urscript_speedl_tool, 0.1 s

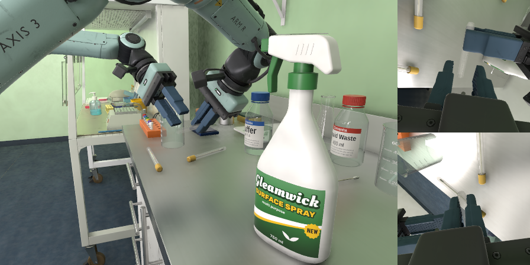R 3 141 629, -49 75 44, 56 66 -51, 10. L -49 119 624, 55 66 -51, 49 -75 -45, 29. Camera 240, 0 25 97, 100 1 0

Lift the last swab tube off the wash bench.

speedl(in_tool([0.000, 0.000, 0.000, 0.00, 0.00, 0.00]), a=5) # right
rq_move(255) # right
speedl(in_tool([-0.003, -0.001, 0.059, 0.00, 0.00, 0.00]), a=5) # left
rq_move(175) # left
